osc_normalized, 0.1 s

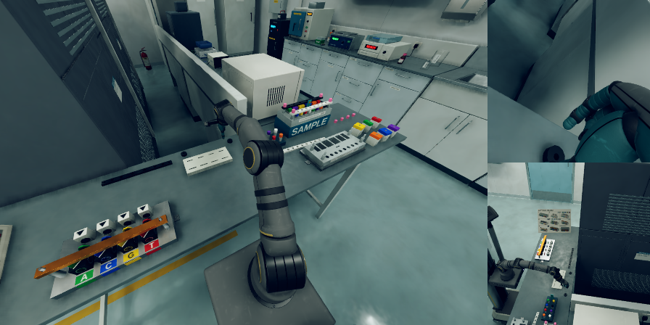R 679 -95 83, 0 0 -100, 96 -29 0, 25, tips 12 13 105, 13 66 105, 5 36 62. Base. Camera 12 120 584, 62 -31 -72, -45 -89 0

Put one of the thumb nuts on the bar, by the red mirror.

[0.000, -0.002, 0.000, 0.000, 0.000, 0.000, 0.37, 0.000, 0.000, 0.000, 0.000, 0.000, 0.000, 0.000, 0.000, 0.000, 0.013, -0.076, 0.000]
